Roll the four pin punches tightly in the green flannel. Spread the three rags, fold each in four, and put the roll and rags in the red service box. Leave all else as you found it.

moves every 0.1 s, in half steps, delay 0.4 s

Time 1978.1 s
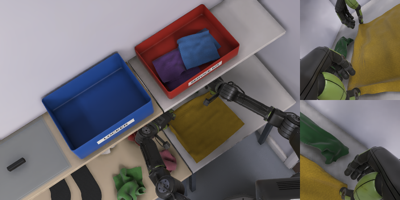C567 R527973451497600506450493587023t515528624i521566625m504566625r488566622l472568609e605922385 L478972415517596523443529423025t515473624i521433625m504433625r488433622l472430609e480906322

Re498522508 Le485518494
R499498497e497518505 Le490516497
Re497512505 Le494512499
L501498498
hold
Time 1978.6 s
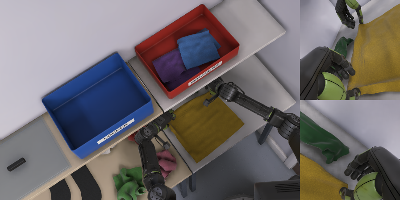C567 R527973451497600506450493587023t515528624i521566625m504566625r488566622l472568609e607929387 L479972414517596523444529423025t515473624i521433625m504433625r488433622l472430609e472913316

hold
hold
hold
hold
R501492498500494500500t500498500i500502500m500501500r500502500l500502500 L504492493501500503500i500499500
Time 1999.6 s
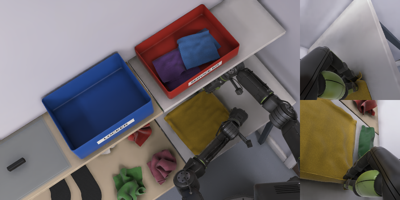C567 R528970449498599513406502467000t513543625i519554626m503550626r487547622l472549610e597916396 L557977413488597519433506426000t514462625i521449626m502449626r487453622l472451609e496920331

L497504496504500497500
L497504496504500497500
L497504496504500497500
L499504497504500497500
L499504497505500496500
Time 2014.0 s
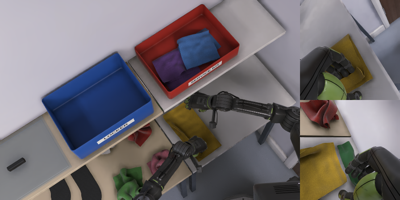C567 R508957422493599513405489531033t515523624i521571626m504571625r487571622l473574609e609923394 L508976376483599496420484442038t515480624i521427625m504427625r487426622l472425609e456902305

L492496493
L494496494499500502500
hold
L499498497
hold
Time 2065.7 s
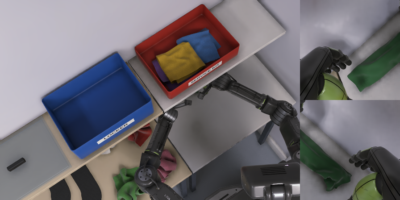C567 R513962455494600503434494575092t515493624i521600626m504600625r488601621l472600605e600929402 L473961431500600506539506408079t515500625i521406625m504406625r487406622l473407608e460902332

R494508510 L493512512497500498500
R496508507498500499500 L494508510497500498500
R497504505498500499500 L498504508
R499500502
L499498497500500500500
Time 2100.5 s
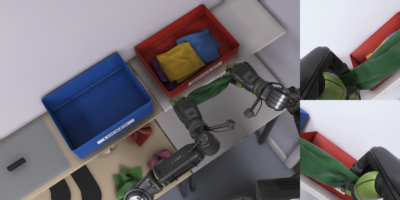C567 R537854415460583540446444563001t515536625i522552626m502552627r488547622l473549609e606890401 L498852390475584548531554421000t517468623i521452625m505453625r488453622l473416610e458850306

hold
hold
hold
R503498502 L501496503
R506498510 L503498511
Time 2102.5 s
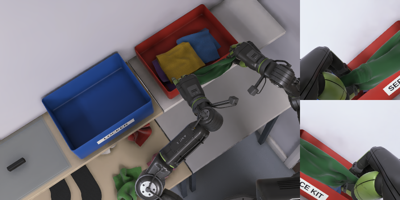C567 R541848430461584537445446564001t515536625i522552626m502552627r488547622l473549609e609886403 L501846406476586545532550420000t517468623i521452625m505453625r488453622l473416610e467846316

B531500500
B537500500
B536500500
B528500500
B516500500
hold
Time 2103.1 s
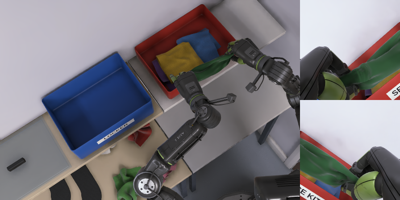C567 R538847435461584538446445564001t515536625i522552626m502552627r488547622l473549609e606886409 L498845410476586545532551420000t517468623i521452625m505453625r488453622l473416610e463846322

hold
hold
hold
hold
hold
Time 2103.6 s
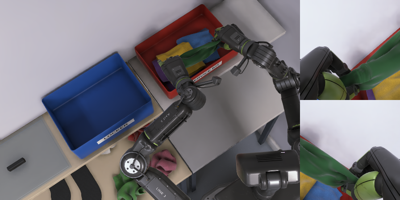C567 R529849448461584537445446564001t515536625i522552626m502552627r488547622l473549609e599886419 L489847424477586544532550420000t517468623i521452625m505453625r488453622l473416610e456845332

hold
hold
hold
hold
R499498497
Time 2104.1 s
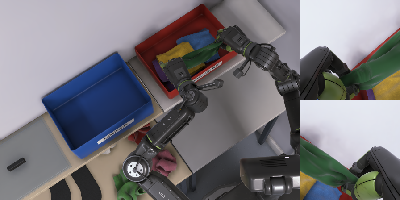C567 R530848447461584537445446564001t515536625i522552626m502552627r488547622l473549609e599886419 L490847423476586545532550420000t517468623i521452625m505453625r488453622l473416610e457846332

hold
L498500499
L499498497
R498496499500500500500 L498496499
R497496505498500499500 L494496506498500499500
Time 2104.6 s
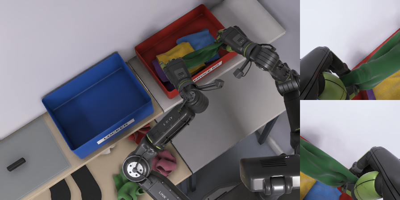C567 R530848447461584538446446564001t515536625i522552626m502552627r488547622l473549609e599886419 L491846422476586545532551420000t517468623i521452625m505453625r488453622l473416610e456846332

R492498514497500498500 L491500516497500498500
R489498524497500498500 L489502524497500498500
R489498528497500498500 L487502527495500497500
R489500528496500495500 L484500528496500495500
R488500525496500495500 L487500527497502496500
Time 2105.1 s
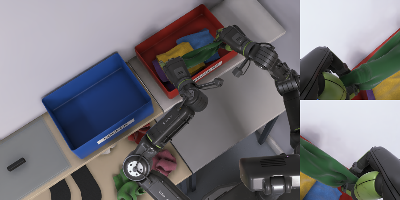C567 R529848448461584537445447565001t515536625i522552626m502552627r488547622l473549609e599886419 L490846423476586544532550420000t517468623i521452625m505453625r488453622l473416610e457846333

R488498525497500498500 L488502525497502498500
R488498525497500498500 L488502525495500497500
R490500526497500498500 L485500526495500497500
R490500526497500498500 L487502527497500496500
R488502525497500498500 L486506524497500496500
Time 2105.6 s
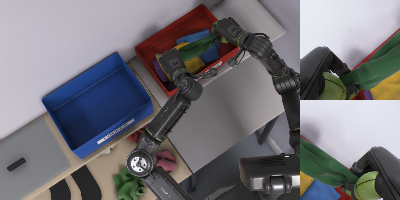C567 R526849456464587533443452567001t515536625i522552626m502552627r488547622l473549609e596883419 L487848432479589541533546418000t517468623i521452625m505453625r488453622l473416610e460847336

R487506523 L485508523497500498500
R486508522498502499500 L486508522497500498500
R486510522498502499500 L486510522
R488510521498500499500 L486510522498500499500
R488510521498500499500 L484512521498500499500
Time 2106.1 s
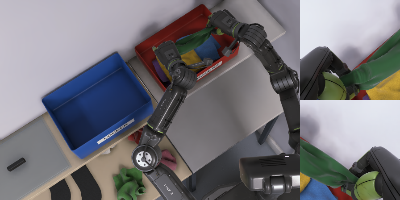C567 R523851464466590529442456569001t515536625i522552626m502552627r488547622l473549609e593880419 L484849440482591537535541416000t517468623i521452625m505453625r488453622l473416610e465847340

R487510523497500496500 L486512522499502497500
R487510520 L485514519499500497500
R488512518498500499500 L486516517497500498500
R489518515 L488518514
R491522511498502499500 L491522511498500499500
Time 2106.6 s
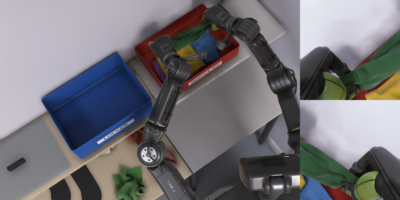C567 R520854471467591527442458570001t515536625i522552626m502552627r488547622l473549609e591880419 L481852446483592534535538415000t517468623i521452625m505453625r488453622l473416610e469849344

R493520508 L492520507e508506507
R495512504498500499500 L494514503
R498504499 L495506497501500498500
hold
R500496496
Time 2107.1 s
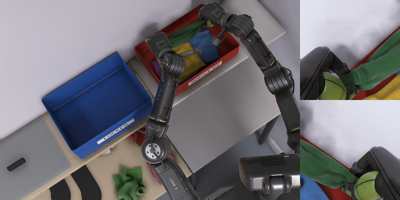C567 R516860477469592525442461571001t515536625i522552626m502552627r488547622l473549609e588880418 L477858452484593532535536413000t517468623i521452625m505453625r488453622l473416610e472851347

hold
hold
hold
R500498496 L500498496
R500500496 L498500495
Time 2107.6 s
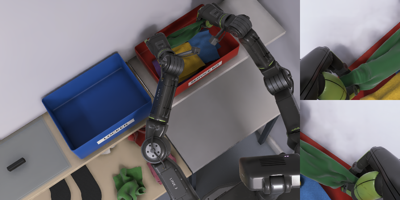C567 R515863478470592524442462572001t515536625i522552626m502552627r488547622l473549609e588881418 L476861454485594532536535413000t517468623i521452625m505453625r488453622l473416610e472852347

R499502497 L497502496498500499500
R499504497 L497504496
R499506497 L497506496
R499508497500502500500 L497506496
R498506499 L497506496
R498506499498500499500 L498506495498500499500
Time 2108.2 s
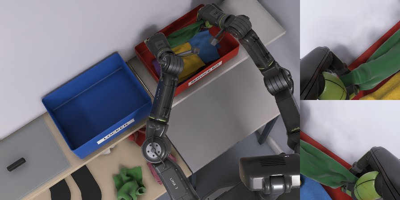C567 R515864479470592524442462572001t515536625i522552626m502552627r488547622l473549609e588881418 L476862454485594531536534413000t517468623i521452625m505453625r488453622l473416610e472852347

R499506497 L497508496
R499506497 L497506496
R499506497 L497506496
R499504497 L498502495
R499500497 L498500495
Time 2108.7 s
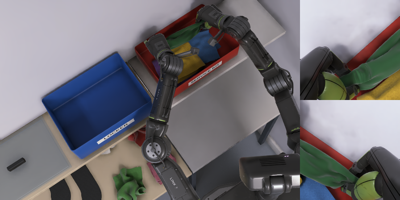C567 R515867479470593523442463572001t515536625i522552626m502552627r488547622l473549609e588883418 L475865455486594530536533413000t517468623i521452625m505453625r488453622l473416610e472853348

hold
hold
hold
hold
R502498497 L498498495
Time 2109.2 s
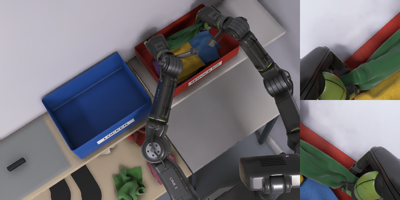C567 R514869480470593523442463572001t515536625i522552626m502552627r488547622l473549609e588884418 L475867455486594530536533413000t517468623i521452625m505453625r488453622l473416610e472855348

R502500497 L498500495
R500502496 L499504493
R500504496 L499506493
R500506496498500499500 L497506494498500499500
R500506496 L497506494
R501504494 L499506493
R503502495 L499504493
hold
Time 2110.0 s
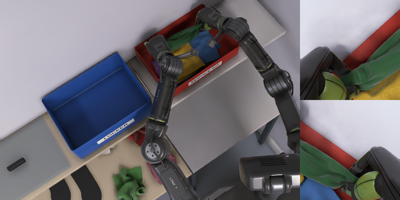C567 R514871480470593523442463572001t515536625i522552626m502552627r488547622l473549609e589885418 L475869455486594530536533413000t517468623i521452625m505453625r488453622l473416610e471856348

hold
R500496496
hold
hold
hold
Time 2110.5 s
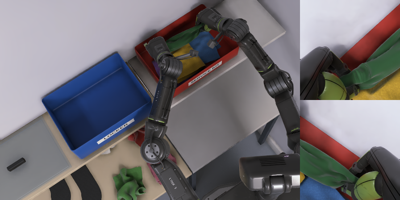C567 R514873479470593523442464573001t515536625i522552626m502551627r488547622l473549609e589886417 L475871455486595529536532413000t517468623i521452625m505453625r488453622l473416610e471857348

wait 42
R500498496 L500498496
R499500497500502500500
R499502497 L500500496
R500502496498500499500 L500502496
R500502496498500499500 L500504496499502497500
R499504497498500499500 L500506496
L498504495498500499500
R500500496 L498502495
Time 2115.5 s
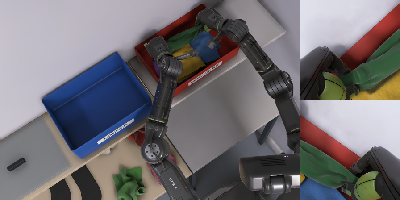C567 R514873480471593523442464573001t515536625i522552626m502552627r488547622l473549609e589887417 L475872455486595529536532413000t517468623i521452625m505453625r488453622l473416610e471857348

hold
R500498496
hold
hold
hold
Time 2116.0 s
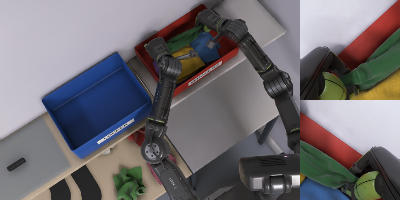C567 R514875480471593521442465574001t515536625i522552626m502552627r488547622l473549609e589887417 L475874455487595528536531412000t517468623i521452625m505453625r488453622l473416610e471858348

hold
R500498496 L501498494
R500502496 L501502494
R500504496498502499500 L498504495
R500504496 L500504496
R499504497 L500504496498500499500
hold
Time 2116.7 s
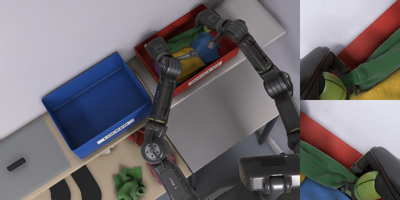C567 R514875480471593521442465574001t515536625i522552626m502552627r488547622l473549609e589888417 L475874455487595528536531412000t517468623i521452625m505453625r488453622l473416610e471858348

hold
R500498496
hold
hold
hold
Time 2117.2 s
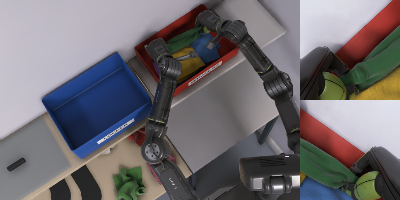C567 R514877480472594521442466574001t515536625i522552626m502552627r488547622l473549609e589888417 L475875455488595528536530412000t517468623i521453625m505453625r488453622l473416610e471859348

Rt504537481i497477489m503487493r500501500l499501500 Lt502469487i498518491m500509495r500499500l500502500
R500498496498500499500t502522491i499491496m502497496r499508501l498507501 Lt501480494i499506497m499499498r499493500l500507500
R500494496t500502498i499508500m501510499r499517502l499513501 L500494496498498499500t499497499i500489500m500489499r500487501l500512500
R497490496497500496500t499493499i499514500m500513499r500513500l500515500 L500492496497498498500t498505501i500484500m500484500r500486500l499511500
R499490497497500496500t499490500i499516500m500512499r501508499 L500490496497500496500t498508501i500483500m501484500r501491499l500509500
R500490496497500498500t499489501i499510498r501505499l501506499 L497492496497500496500i500488500r500493499
Rt500496501i500502499m500502500l501504499 Lt500503500i500497500m501496500
Ri500498499r500503500 L500496496
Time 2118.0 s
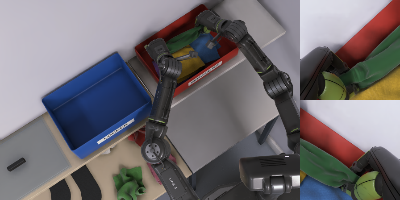C567 R514877480472594520442467575003t516537624i522554626m504555626r487554622l471555610e589888417 L475875455488596527537529412001t517465623i521449626m503449625r487447622l472423610e472859348

R499496497t500502500m500498500 Lt500499500m500501500
Ri500498500 L500496496500500500500r500499500
hold
hold
hold
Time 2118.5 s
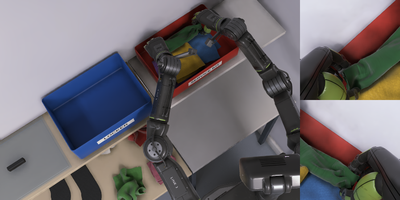C567 R514876479474595518442470576025t515527625i521568625m504567626r488565622l473567609e587885417 L475874455490596525538527411024t515472624i521433625m504434625r487435621l472431610e473857349

hold
hold
L498498495
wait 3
R500496496
R500492496 L498494495
R500488496 L499490493
R498486495 L499486493
R498486495 L498486495t500498500r500505500l500505499
R500486496 L498486495t501493499i500503500m500501500
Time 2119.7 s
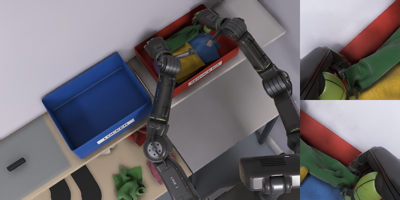C567 R514876480474595518442470576022t515528624i521565625m504565626r488565622l473568609e587885417 L475874455490596525538527411022t515471624i521434625m504435625r487434621l472432610e473857349

R500486496 L499488493500502500500t501489497i500506499m500503499
R500486496 L498488492r500502500l500502500
R500486496 L497488494t500496499i500503499m500502500r500502500l500502500
R500486496 L498486495t499502501i500499500l500502500
R500486496 L499486493t499505502m500499501
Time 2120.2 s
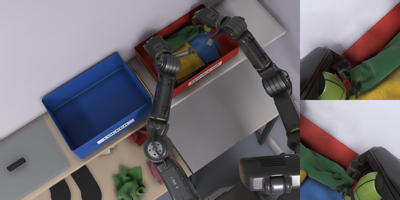C567 R514873479474595518442470576022t515528624i521565625m504565626r488565622l473568609e587883418 L475871455490596525538527411020t515469624i521435625m504435625r487438622l472435609e474856349

R500486496 L499486493i500498501m500500501r500501500l500502500
R500486496 L498486495t500503501r500501500
R500486496 L498486495t500506501i500497501m500498500r500496500l500497500
R500486496 L498488492t500506501r500493500l501493500
R500486496 L498488492
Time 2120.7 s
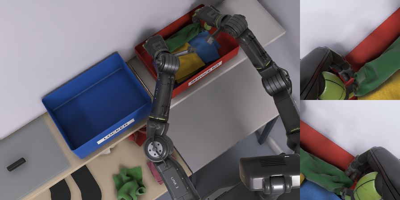C567 R514870479474595518442470576022t515528624i521565625m504565626r488565622l473568609e586881418 L474868454490596525537527411011t515464623i521439624m504437625r487440621l472438609e474854349

R501486494 L497488494l500496500
R501488494 L498488495e510486503
R502488497 L501490494e508484502
L501490494e506490501
L498496495500500500500
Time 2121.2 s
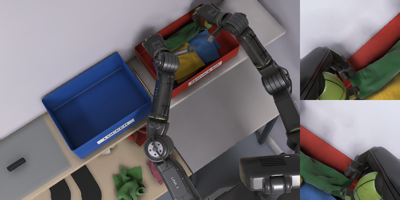C567 R515866479474595518442470576022t515528624i521565625m504565626r488565622l473568609e585879418 L474865454490596525537527411021t515471624i521435625m504435625r487435621l473434609e474853349

hold
hold
R500488491t500495500i500505500m500505500r500505500l500505500 L502488492t500504500i500495500m500496500r500496500l500496500
R503476486 L505476487t500505500m500495500l500495500
R508464482498500499500 L509464480498500499500r500496500
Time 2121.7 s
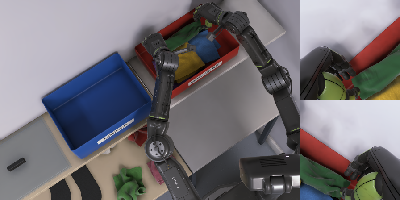C567 R515865479474595518442470576022t515528624i521565625m504565626r488565622l473568609e585878418 L474863453490596524537527411022t515472624i521435626m504435625r487434622l472432609e475850348

R509456480 L509458475
R509454475 L510454474
R511460472498500499500 L510458474498500499500
R515466469 L513466468
R520470465498502499500 L516470463
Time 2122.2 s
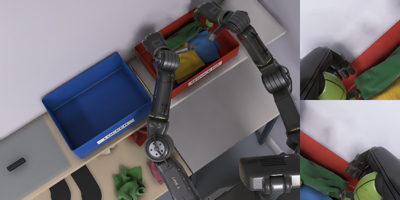C567 R516861478474595517442471576031t515524625i521570625m504570626r488570622l473572609e585875418 L475859452490597524537526411030t515476624i521431626m504431625r487430622l472428609e475848348

R521474462 L518474460
R523476458 L520476456499500497500
R523478458 L521478454
R522480460498500499500 L520478456498500499500e486486483
R519482467 L517482466
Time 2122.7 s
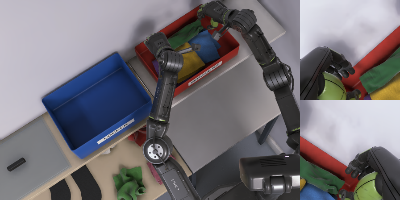C567 R519851472475595516442472576032t515524624i521570625m504570626r488570622l473573609e586870418 L478850446490597523537525411031t515476624i521430626m504430625r487429622l472428609e474843345

R514486476 L510488474
R506492485 L506492485
hold
hold
hold
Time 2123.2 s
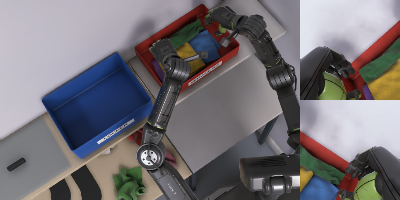C567 R526845461475596515442473577032t515524624i521570625m504570626r488570622l473573609e588870419 L484844434491597522538524410031t515476624i521430626m504430625r487429622l472428609e469840340

R499496493t500495500i500505500m500505500r500505500l500505500 L499498493t500506500i500494500m500494500r500495500l500494500
R501494489502500501500t500483500i500517500m500517500r500514500l500517500 L501496487502500501500t500517500i500482500m500483500r500483500l500483500
R504494484503500502500t500472500i500528500m500524500r500523501l499526496 L503494483503500502500t500528500i500471500m500476501r500478501l499474496
R505494482503498502500t501471499i500527500m500530500r500527501l499525493 L504494481503500502500t501528499i500471499m500471500r500471500l500475493
R505494482503498502500t501479498i500517499r500522499 L504494481503500502500t500521498m500479499r500479499
